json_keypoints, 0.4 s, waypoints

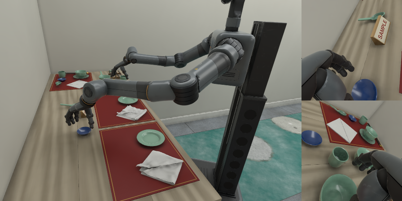R 747 -233 868, -1 0 -100, 98 -21 -1, 96, tips 17 -21 118, 30 114 119, 6 115 120, -19 115 116. L 684 398 842, -1 0 -100, -98 21 0, 82, tips 17 3 124, 28 -95 125, 6 -96 125, -17 -96 121. Base. Camera 230 1060 1319, 18 -89 -42, -97 -22 5
{"right": {"points": [748.2, -233.1, 988.1, 690.8, -220.6, 868.5, 804.1, -245.1, 867.7], "thumb": [17.0, -21.2, 117.6], "index": [30.0, 114.2, 119.2], "middle": [5.6, 115.2, 120.4], "ring": [-18.8, 115.2, 116.2]}, "left": {"points": [684.8, 398.4, 961.7, 634.4, 408.5, 841.9, 734.1, 387.3, 841.4], "thumb": [17.2, 2.6, 123.6], "index": [28.0, -95.5, 124.8], "middle": [5.6, -96.1, 124.6], "ring": [-17.0, -96.4, 121.3]}, "base": [0.0, 0.0, 0.000]}

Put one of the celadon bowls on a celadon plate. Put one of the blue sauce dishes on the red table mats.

{"right": {"points": [747.9, -233.9, 965.9, 690.8, -221.3, 846.2, 804.1, -246.0, 845.7], "thumb": [17.1, -20.7, 117.3], "index": [29.9, 114.4, 119.1], "middle": [5.6, 115.4, 120.4], "ring": [-19.1, 115.9, 115.6]}, "left": {"points": [683.5, 396.6, 940.5, 633.0, 406.6, 820.7, 733.1, 385.4, 820.4], "thumb": [17.2, 2.7, 123.5], "index": [28.0, -95.9, 124.8], "ring": [-17.4, -96.2, 121.3]}, "base": [0.1, 0.0, 0.000]}
